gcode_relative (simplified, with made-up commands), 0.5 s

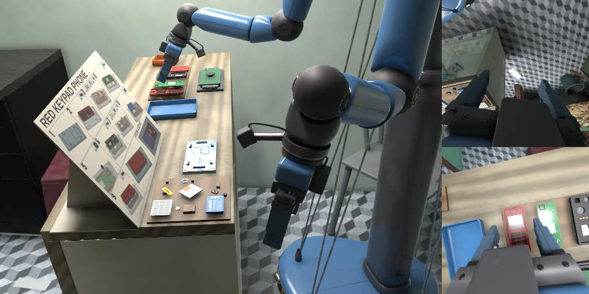R 555 -449 80, 47 -11 -88, -22 -98 0, 66. L 433 461 138, 24 -1 -97, 55 82 13, 94. Base. Camera 608 967 592, -14 -85 -50, -98 20 -6

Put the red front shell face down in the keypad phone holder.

T1 G91 G1 X-0.6 Y0.6 Z-7.4
